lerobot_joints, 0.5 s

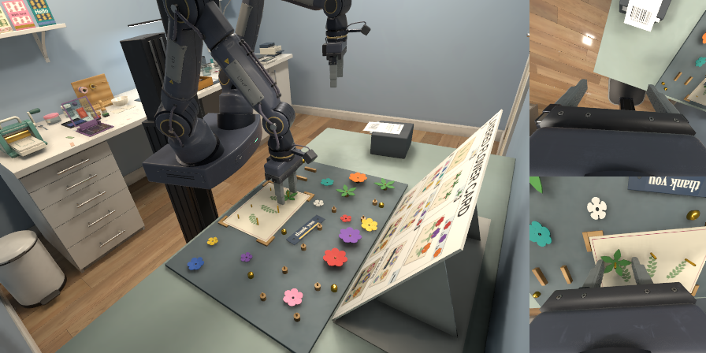R joints -13 32 -25 116 -14 32 19, 404 -253 28, 0 0 -100, -28 -96 0, 50. L joints -22 24 -9 89 -17 73 19, 469 162 228, 0 0 -100, 0 -100 0, 110. Torso joints 503. Base. Camera 653 -888 522, -37 76 -53, 92 36 -13
{"right_j1.pos": -12.8, "right_j2.pos": 32.3, "right_j3.pos": -24.6, "right_j4.pos": 115.8, "right_j5.pos": -13.6, "right_j6.pos": 32.0, "right_j7.pos": 19.4, "right_grip.pos": 45, "left_j1.pos": -22.1, "left_j2.pos": 23.5, "left_j3.pos": -9.2, "left_j4.pos": 89.1, "left_j5.pos": -16.6, "left_j6.pos": 73.2, "left_j7.pos": 19.1, "left_grip.pos": 100, "t1.pos": 502.7, "forward.pos": 0.0, "left.pos": 0.0, "turn_left.pos": 0.0}

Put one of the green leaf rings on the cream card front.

{"right_j1.pos": -12.8, "right_j2.pos": 32.4, "right_j3.pos": -24.5, "right_j4.pos": 115.7, "right_j5.pos": -13.5, "right_j6.pos": 32.0, "right_j7.pos": 19.4, "right_grip.pos": 56, "left_j1.pos": -22.1, "left_j2.pos": 23.5, "left_j3.pos": -9.2, "left_j4.pos": 89.1, "left_j5.pos": -16.6, "left_j6.pos": 73.2, "left_j7.pos": 19.1, "left_grip.pos": 100, "t1.pos": 502.7, "forward.pos": -0.1, "left.pos": 0.0, "turn_left.pos": 0.0}
